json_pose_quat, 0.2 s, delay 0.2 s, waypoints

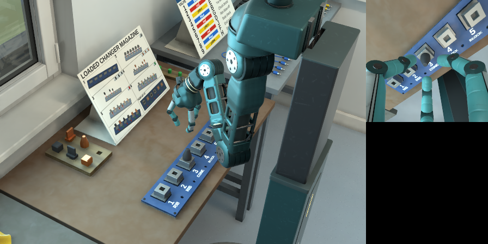R 305 -110 165, -2 0 -100, -96 -28 2, 40, tips 0 -29 153, 24 14 153, -24 14 153. Base. Camera -282 1099 1264, 34 -69 -63, -88 -48 5
{"arm": {"position": [0.305, -0.110, 0.165], "rotation": [0.005, 0.801, -0.599, -0.008], "gripper": 0.040, "thumb": [0.000, -0.029, 0.153], "index": [0.024, 0.014, 0.153], "middle": [-0.024, 0.014, 0.153]}, "base": [0.000, 0.000, 0.000]}

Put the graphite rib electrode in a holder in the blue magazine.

{"arm": {"position": [0.367, -0.069, 0.151], "rotation": [0.012, 0.906, -0.423, 0.012]}}
